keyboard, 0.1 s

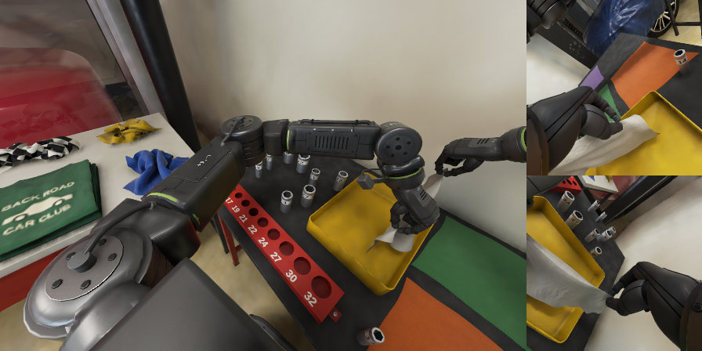R 454 300 323, 20 97 16, -62 0 78, 0, tips 12 34 103, 14 46 105, 6 38 53, -9 36 47, -18 35 43. L 303 357 204, 7 100 6, -63 0 78, 0, tips 11 -34 104, 14 -46 105, 6 -38 55, -8 -35 49, -18 -35 44. Base. Head 36 44. Camera 509, 0 69 72, 100 0 0

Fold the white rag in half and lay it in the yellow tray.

R> r2 L> r1
